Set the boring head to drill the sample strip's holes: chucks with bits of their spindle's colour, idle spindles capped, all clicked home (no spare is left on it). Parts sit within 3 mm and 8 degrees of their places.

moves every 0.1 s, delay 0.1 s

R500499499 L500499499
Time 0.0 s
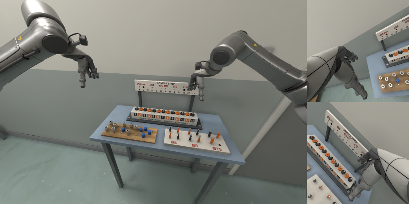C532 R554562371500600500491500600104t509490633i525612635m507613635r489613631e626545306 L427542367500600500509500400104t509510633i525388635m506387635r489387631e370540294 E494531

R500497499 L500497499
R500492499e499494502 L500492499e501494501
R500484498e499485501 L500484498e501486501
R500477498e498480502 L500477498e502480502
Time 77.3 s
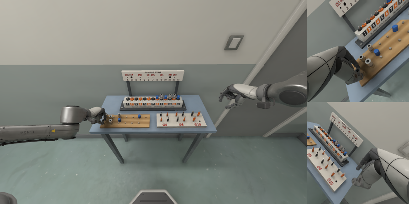C545 R589592342493598519467479592017t515528634i517573635m507547580r489544572e651527241 L417641351501600503483503402005t516464634i517434635m507453578r489456568e351555272 E500543

L505478502t501489497m500500497r500500497
L514468507501499500500t501489496m500500497r500500497e504485510
L525468513502498500500t501489496m500500497r500499497e509490521
L537477518503498500500t501489497m500500497r500499497
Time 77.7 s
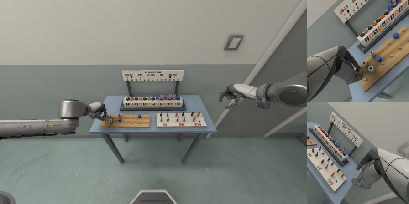C545 R589592342493598519467479592017t515528634i517573635m507547580r489544572e651527241 L421631353501600504484504401004t516464634i517434636m507453574r489456565e351550273 E500543

L544486522503498500500t501489497m500500497r500499497
L546490524503497500500t501489497m500500497r500499498
L546492524504497500500t501489497m500500497
L546493523504497500500t501489497m500499497r500499499e533516544
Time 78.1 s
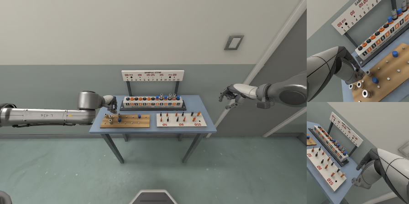C545 R589592342493598519467479592017t515528634i517573635m507547580r489544572e651527240 L439626363500600508487508401004t516464634i517434636m507452570r489455561e359554288 E500543

L546492523504497500500t501489497e535513542
L547492523504497500500t500489497e536511539
L546492523504497499500t500489497
L546492523504497499500t500489497
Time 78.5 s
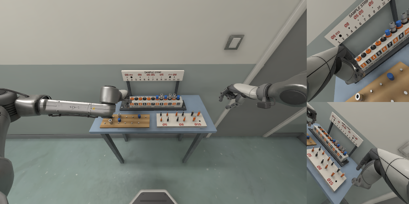C545 R589592341493598519467479592017t515528634i517573635m507547580r489544572e650527240 L459623373500599513492513401005t516464634i517434636m507451568r489454560e373560305 E500543

L546493523504498500500t500489497
L546493523505498500500t500489497e546508530
L545492523505497500500t500489497e546505527
L545492523504497500500t500489497e547504524
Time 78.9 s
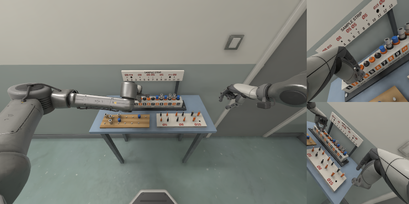C545 R589592341493598519467479592017t515528634i517573635m507547580r489544572e650526240 L479620384500598518496518402005t516464634i517434636m507451568r489454560e391564318 E500543

L542493522504497499500t500489497e546505520
L536496519t500489496e540504515
L525500513503499500500t500489496i502512496
L515502507503499500500t500489497
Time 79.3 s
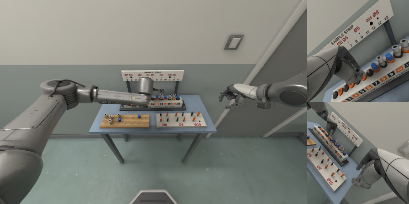C545 R589592341493598519467479592017t515528634i517573635m507547580r489544572e650527240 L496618393500598522499522402005t516464634i517434636m507451568r489454560e409566327 E500543

L506503503t500490497
Lt500489497
Lt500488497i502511497
L499499499t500488497
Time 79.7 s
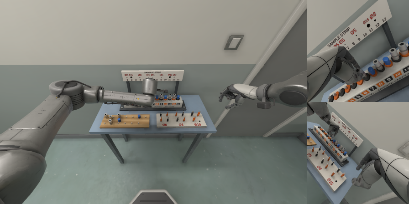C545 R589592341493598519467479592017t515528634i517573635m507547580r489544572e650527240 L499620395499597524500524403005t516464634i517434635m507451568r489454560e414567328 E500543

Lt500489497
L500500499t500489496
L500502498t500489496
L500503498t500489497
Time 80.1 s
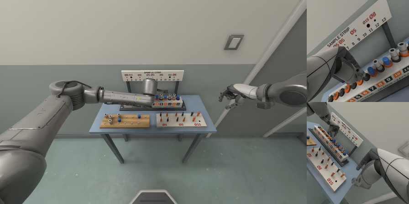C545 R589592341493598519467479592017t515528634i517573635m507547580r489544572e650526240 L499620395499597524500524403005t516464634i517434636m507451568r489454560e414568328 E500543

L499502499t500489497
L499501500t500489497
L499501501t500489497
L498501502496500500500t500489497
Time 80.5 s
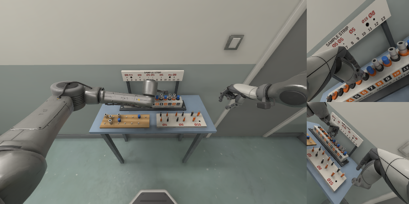C545 R589592341493598519467479592017t515528634i517573635m507547580r489544572e650526240 L499621395499597524500524403005t516464634i517434636m507451568r489454560e415568328 E500543

L498501504489500500500t500489497
L499500504488500500500t500489497
L500498502493500500500t500489497
Lt500489496
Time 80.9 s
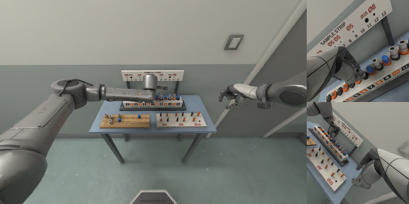C545 R589592341493598519467479592017t515528634i517573635m507547580r489544572e650527240 L499622396499599511500511401005t516464634i517434636m507451568r489454560e416567329 E500543

Lt500489496
Lt500489497
Lt500489497
Lt500489497
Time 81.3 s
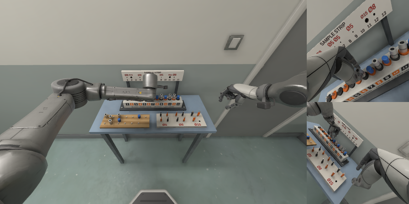C545 R589592341493598519467479592017t515528634i517573635m507547580r489544572e650526240 L499622396499599511500511401005t516464634i517434636m507451568r489454560e417566329 E500543

L498499499t500489497
Lt500489497
Lt500489497
Lt500489497
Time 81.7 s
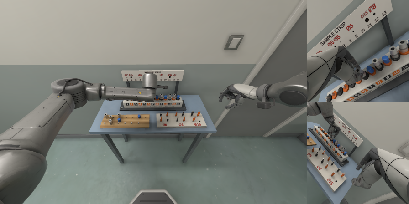C545 R589592341493598519467479592017t515528634i517573635m507547580r489544572e650526240 L499622396499599511500511401005t516464634i517434636m507451568r489454560e417566329 E500543

Lt500489497
L499500499499500500500t501486496i502513495
L499504500496500500500t502479493i503520492m500500501e505497502
L499507501493500500500t502478492i504521491
L499508501t502478492i504522492
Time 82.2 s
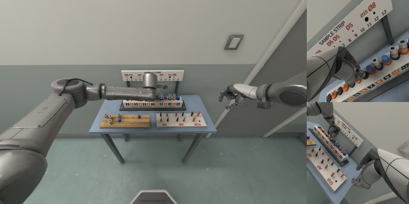C545 R589592341493598519467479592017t515528634i517573635m507547580r489544572e650527240 L499622396499600509500509400005t516464634i517434635m507451568r489454560e417565329 E500543

L499507500t502478492
L499509499t502478492m500500499
L499510499t502478492i501522491
L499510499499500500500t503478492
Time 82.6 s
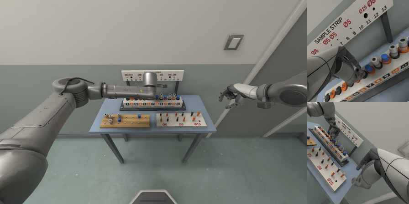C545 R589591341493598520467479592017t515528634i517573635m507547580r489544572e650527241 L499624397499600504500504400004t516463634i520435635m507451568r489454560e418565330 E500543

Lt503478492
L499505499t502478492
L499500499t502477492
L499498499t502477492
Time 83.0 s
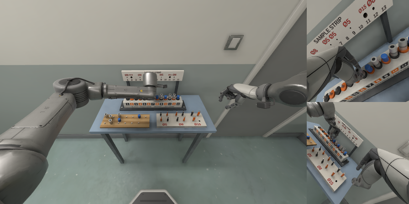C545 R589592342493598520467479592017t515528634i517573635m507547580r489544572e650527241 L499625397499600504500504400004t516464634i519435635m507451567r489454560e418566330 E500543

L499496499t502477492i502521492
L499495499t502477492
Lt502477492
Lt503476491
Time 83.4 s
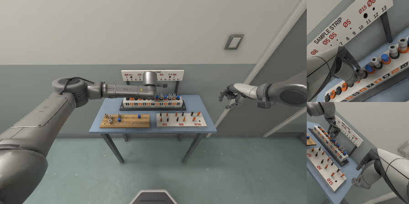C545 R589591341493598519467479592017t515528634i517573635m507547580r489544572e650526240 L499624396499600503500503400005t516464634i518435635m507451567r489454560e418565330 E500543

Lt503476491
L499497498t502482494i502516494
Lt501494498i501505498
Lt500501500i500500499
Li500499500
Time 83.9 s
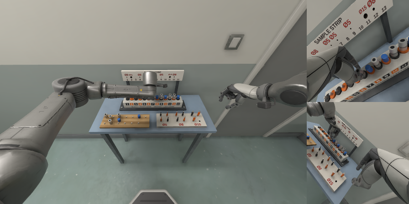C545 R589591341493598519467479592017t515528634i517573635m507547580r489544572e650526240 L499624396499600503500503400005t516465634i518435635m507452567r489454560e418565329 E500543

Lt500501500
Lt500501500
Lt500503500i500498500
Lt499506500i499494500m500501503r500501503
